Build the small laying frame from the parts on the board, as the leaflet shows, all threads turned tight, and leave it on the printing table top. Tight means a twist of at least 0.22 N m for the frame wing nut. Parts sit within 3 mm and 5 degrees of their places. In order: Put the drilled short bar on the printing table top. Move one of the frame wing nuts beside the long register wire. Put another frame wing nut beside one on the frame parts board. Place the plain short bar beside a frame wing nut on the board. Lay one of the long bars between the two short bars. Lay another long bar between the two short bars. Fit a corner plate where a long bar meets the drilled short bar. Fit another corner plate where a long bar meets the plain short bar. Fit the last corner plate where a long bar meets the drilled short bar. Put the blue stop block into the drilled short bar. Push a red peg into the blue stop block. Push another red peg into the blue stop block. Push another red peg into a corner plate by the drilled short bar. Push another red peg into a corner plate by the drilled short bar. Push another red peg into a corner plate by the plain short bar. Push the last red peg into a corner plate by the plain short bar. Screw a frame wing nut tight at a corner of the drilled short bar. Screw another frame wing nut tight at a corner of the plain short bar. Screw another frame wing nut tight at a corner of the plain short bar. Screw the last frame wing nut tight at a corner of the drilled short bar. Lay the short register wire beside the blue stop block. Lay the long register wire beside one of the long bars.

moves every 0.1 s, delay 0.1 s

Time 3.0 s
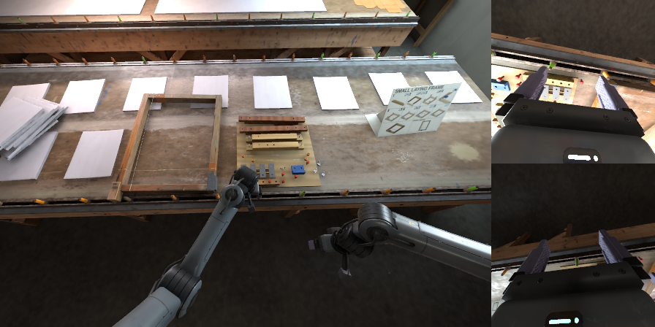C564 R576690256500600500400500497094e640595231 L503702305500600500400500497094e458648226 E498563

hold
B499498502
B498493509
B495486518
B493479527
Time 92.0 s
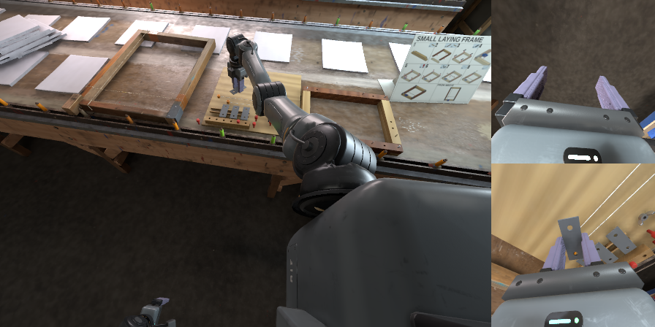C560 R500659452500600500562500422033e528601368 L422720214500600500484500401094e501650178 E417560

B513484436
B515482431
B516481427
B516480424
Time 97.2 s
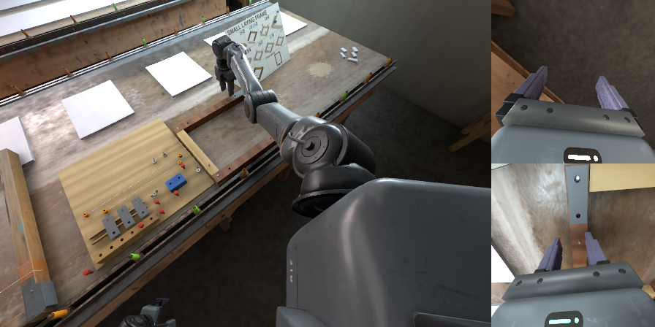C561 R471662440500600500577500436045e509612359 L423724209500600500489500401094e506655175 E417560

R447500465499487500500
R449500463499487500500
R450500461500487501500
R452501459500487501500
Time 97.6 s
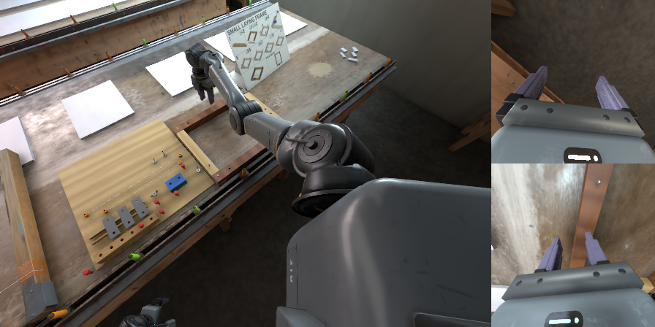C561 R448662424500600500588500453045e498616351 L423724209500600500489500401094e506655175 E417560

R453501458499486500500
R455500456499486500500
R457500455500487500500
R459501452500487500500
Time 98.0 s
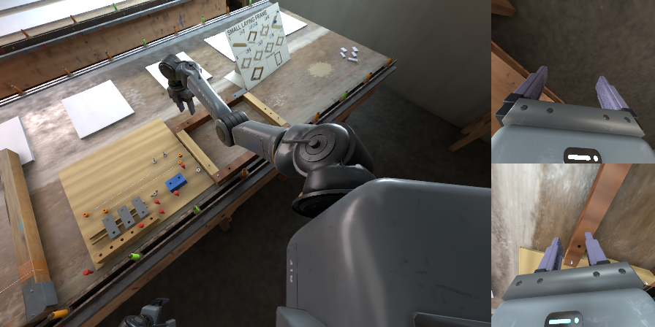C561 R428662404500600500596500473045e488618342 L423724209500600500489500401094e506655175 E417560

R460500450500487500500
R462500449499487500500
R464500449499487500500
R467500447500486500500
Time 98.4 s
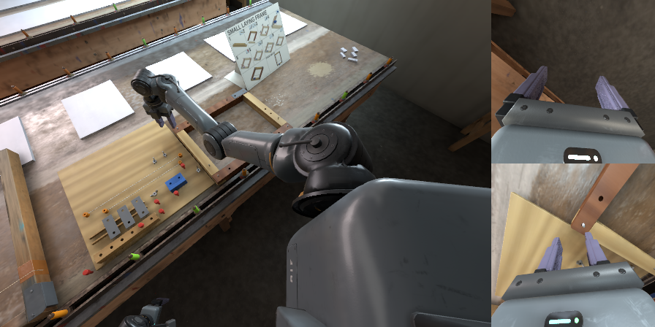C561 R410662382501600500600499493045e480619331 L423724209500600500489500401094e506655175 E417560

R470500445500486500500
R472500444499487501500
R473500443499487501500
R475500442500486500500
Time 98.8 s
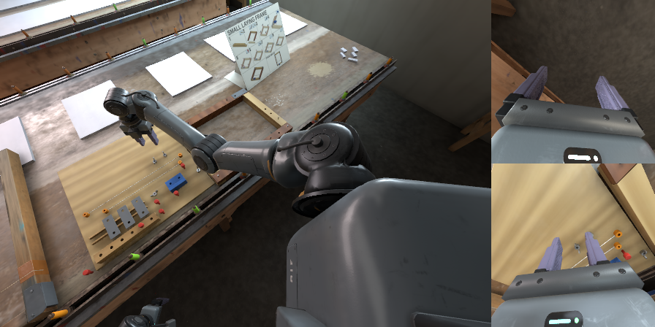C561 R397662357500600500599500513045e474620319 L423724209500600500489500401094e506655175 E417560

R478500441500486500500e491503472
R481500440500487500500e493503471
R483501439500487500500e493501472
R485500439499486500500
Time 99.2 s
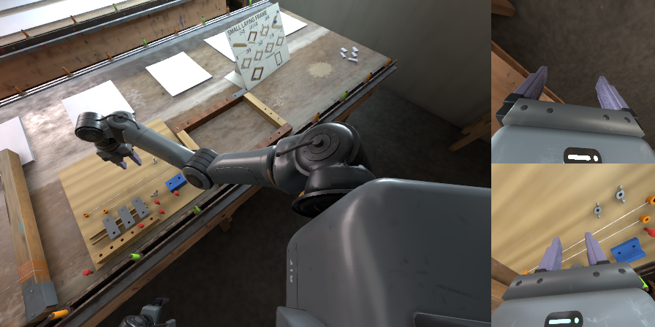C561 R388662330500600500594500534045e470620307 L423724209500600500489500401094e506655175 E417560

R487500439499486500500
R489500439500487500500
R491500438500487500500
R492500440499487500500
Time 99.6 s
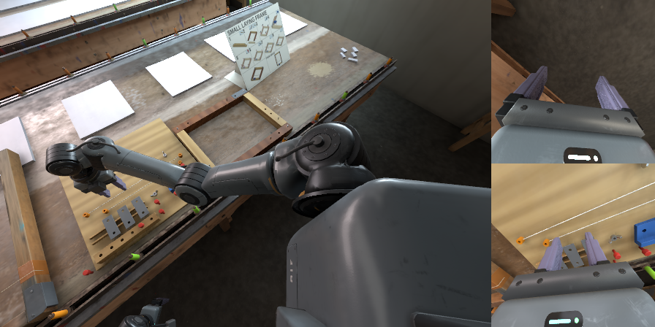C561 R383662303500600500585500553045e468619295 L423724209500600500489500401094e506655175 E417560

R493502445499488500500
R495507461500491500500
R498512478500495500500
R500509491
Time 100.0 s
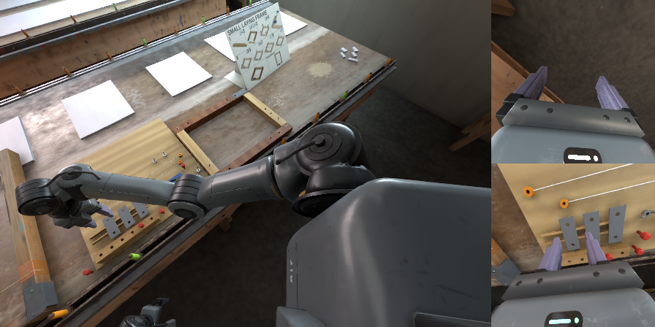C561 R381660282500600500576500565045e467612288 L423720209500600500488500401094e505650174 E417560

hold
hold
hold
R500509500
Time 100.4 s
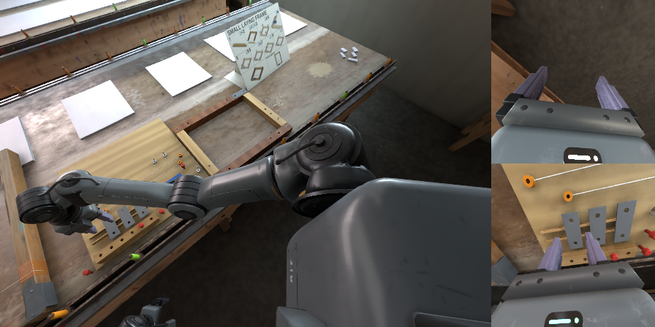C561 R381665281500600500575500566045e466617289 L423724209500600500489500401094e506655175 E417560

R501517500
R501519501
R500518501
R500514500
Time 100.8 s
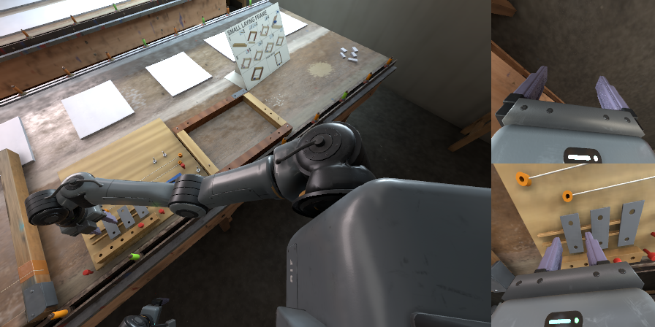C561 R381673281500600500575500566045e467618291 L423724209500600500489500401094e506655175 E417560

R500508500
R500504500
R500502500500500500475
hold
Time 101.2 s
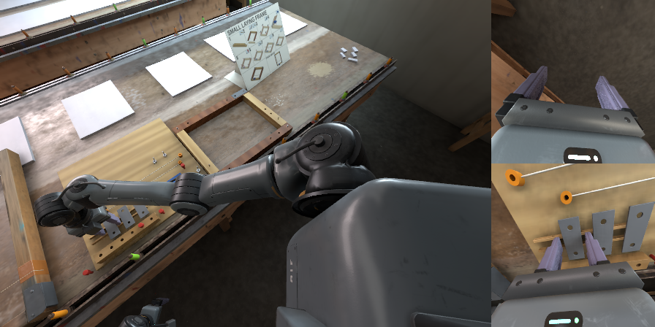C561 R381676281500600500575500566045e467618291 L423724209500600500489500401094e506655175 E417560

hold
hold
hold
hold
